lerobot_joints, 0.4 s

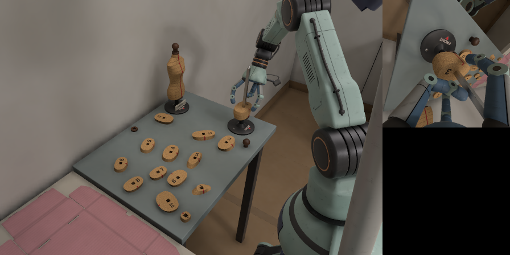R joints 55 41 85 27 74 -153, 323 -349 916, 6 49 -87, 9 86 49, 68, tips 0 28 102, 43 24 147, -42 24 147. Torso joints 261. Base. Camera 37 634 1576, 37 -70 -61, -88 -48 1
{"j1.pos": 55.0, "j2.pos": 41.4, "j3.pos": 85.2, "j4.pos": 26.8, "j5.pos": 74.3, "j6.pos": -153.2, "grip.pos": 48, "thumb_x.pos": 0.0, "thumb_y.pos": 28.2, "thumb_z.pos": 102.2, "index_x.pos": 42.6, "index_y.pos": 24.2, "index_z.pos": 146.9, "middle_x.pos": -42.2, "middle_y.pos": 23.6, "middle_z.pos": 146.7, "t1.pos": 261.1, "forward.pos": 0.0, "left.pos": 0.0, "turn_left.pos": 0.0}

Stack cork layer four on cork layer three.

{"j1.pos": 54.2, "j2.pos": 48.4, "j3.pos": 68.6, "j4.pos": 24.2, "j5.pos": 88.2, "j6.pos": -155.7, "grip.pos": 48, "thumb_x.pos": 0.0, "thumb_y.pos": 28.1, "thumb_z.pos": 102.2, "index_x.pos": 43.2, "index_y.pos": 24.2, "index_z.pos": 147.0, "middle_x.pos": -42.6, "middle_y.pos": 24.1, "middle_z.pos": 147.0, "t1.pos": 261.1, "forward.pos": 0.0, "left.pos": 0.0, "turn_left.pos": 0.0}
